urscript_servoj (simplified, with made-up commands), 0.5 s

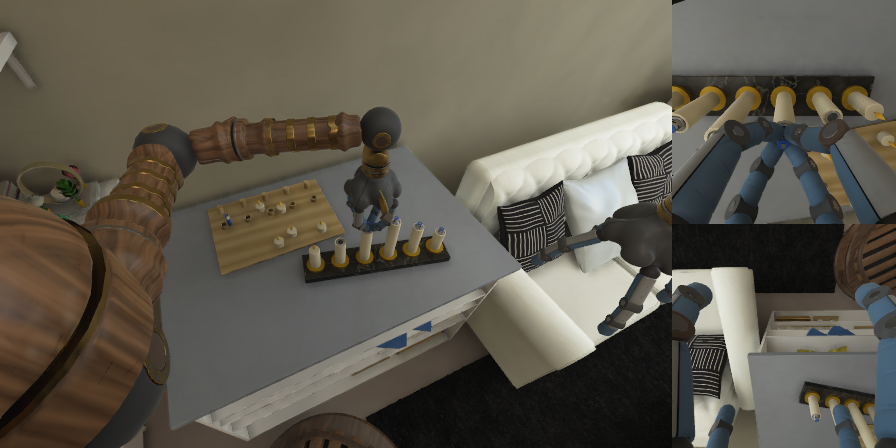R joints 68 98 -93 120 95 -83 -38, 584 -340 278, 2 -1 -100, 0 100 -1, 195, tips 0 -110 179, 109 0 179, 0 109 179, -109 0 179. L joints 44 77 -90 113 78 -95 55, 619 143 188, 0 0 -100, -97 22 0, 8, tips 0 14 178, 15 0 179, 0 -14 179, -14 0 178. Torso joints 386. Base. Head 22 50. Camera 108 27 806, 59 24 -77, 37 -93 0
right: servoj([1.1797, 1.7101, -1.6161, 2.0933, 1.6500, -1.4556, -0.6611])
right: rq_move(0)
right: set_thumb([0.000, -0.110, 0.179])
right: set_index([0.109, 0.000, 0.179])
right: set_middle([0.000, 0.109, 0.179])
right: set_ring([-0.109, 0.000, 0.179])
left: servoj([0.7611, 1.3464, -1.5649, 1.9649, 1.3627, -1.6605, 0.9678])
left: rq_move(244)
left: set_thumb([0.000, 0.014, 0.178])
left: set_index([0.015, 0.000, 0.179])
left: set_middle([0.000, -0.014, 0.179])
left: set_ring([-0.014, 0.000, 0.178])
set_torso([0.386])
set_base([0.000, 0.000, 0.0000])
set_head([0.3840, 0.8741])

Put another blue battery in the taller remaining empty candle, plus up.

right: servoj([1.1796, 1.7095, -1.6171, 2.0931, 1.6489, -1.4551, -0.6612])
left: servoj([0.7621, 1.3376, -1.5784, 1.9619, 1.3482, -1.6503, 0.9659])
left: rq_move(235)
left: set_thumb([0.000, 0.017, 0.178])
left: set_index([0.018, 0.000, 0.178])
left: set_middle([0.000, -0.018, 0.178])
left: set_ring([-0.017, 0.000, 0.178])
set_base([0.000, 0.000, 0.0003])
